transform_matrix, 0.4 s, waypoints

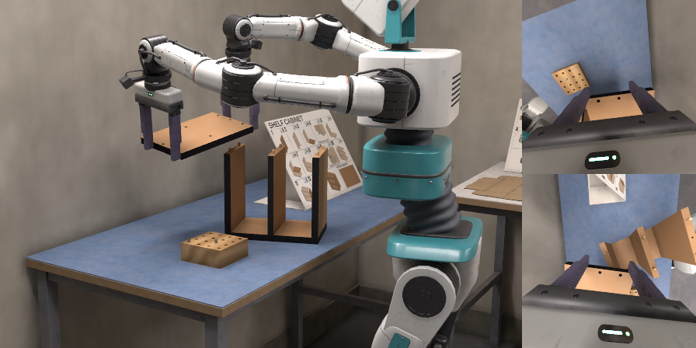R 516 -77 308, 7 -22 -97, -91 38 -15, 94. L 626 175 263, 7 -20 -98, 91 -38 14, 94. Base. Camera -273 1875 605, 34 -92 -21, -94 -35 0
right matrix: -0.401 -0.913 0.067 0.516 -0.899 0.379 -0.218 -0.077 0.174 -0.147 -0.974 0.308; gripper: 0.094
left matrix: 0.402 0.913 0.068 0.626 0.902 -0.381 -0.204 0.175 -0.161 0.144 -0.976 0.263; gripper: 0.094
base: 0.000 0.000 0.000

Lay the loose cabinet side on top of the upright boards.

right matrix: -0.686 -0.728 0.020 0.423 -0.724 0.679 -0.119 -0.074 0.073 -0.096 -0.993 0.303
left matrix: 0.712 0.702 -0.027 0.594 0.689 -0.705 -0.170 0.100 -0.138 0.102 -0.985 0.279
